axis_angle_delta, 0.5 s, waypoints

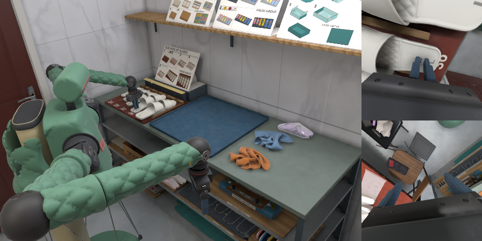R 490 -553 275, 0 0 -100, 0 100 0, 110. L 369 745 44, 6 4 -100, -87 -49 -7, 11. Base. Camera 297 -1325 1043, 17 86 -49, 97 -23 -8

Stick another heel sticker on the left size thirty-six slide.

right position: 0.0 0.0 0.0
left position: 0.0 -0.2 -0.4; rotation: -0.13 0.96 -0.23 0.2; gripper: 1.5
base: 0.0 0.0 0.0
